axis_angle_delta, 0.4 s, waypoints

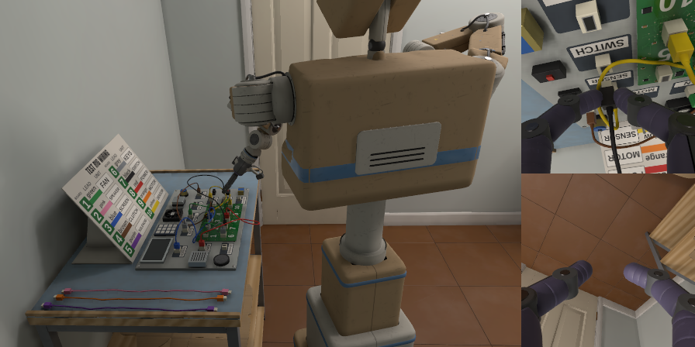R 322 -255 231, 17 4 -98, -26 97 0, 26, tips 0 -21 146, 0 21 147. L 476 326 60, 15 56 -82, -92 38 10, 7, tips 0 12 145, 0 -11 145. Base. Camera -842 430 772, 88 -16 -45, -20 -98 -5

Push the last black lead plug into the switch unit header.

right position: 0.0 0.0 0.0; rotation: -1.00 -0.02 0.04 0.1; gripper: 2.6; thumb: 0.0 -0.1 0.0; index: 0.0 0.1 0.0
left position: 0.0 0.0 -1.0; rotation: -0.09 -0.06 -0.99 0.5; gripper: 0.0; thumb: 0.0 -1.3 -0.6; index: 0.0 1.9 -0.9
base: 0.0 0.0 0.0
